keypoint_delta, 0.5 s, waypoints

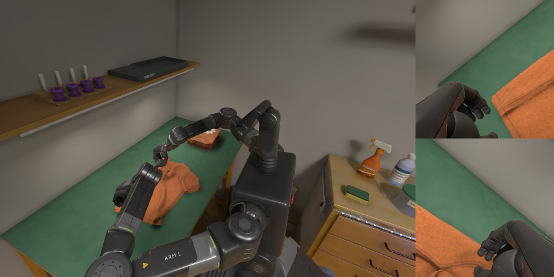R -189 714 879, 3 100 -1, -91 3 42, 16, tips 15 32 124, 21 62 126, 4 63 126, -12 63 122, -28 65 109. L -247 672 574, 0 100 0, 93 0 -37, 30, tips 15 -24 124, 21 -69 125, 4 -69 126, -13 -70 122, -28 -71 109. Base. Camera 776, 4 52 85, 100 -8 0

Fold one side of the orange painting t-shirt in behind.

R492543502503501498495501502t500500500i500500500m500500499r500500500l500501500 L500500500504500498496500502t500501500i500500500m500500500r500500500l499500500
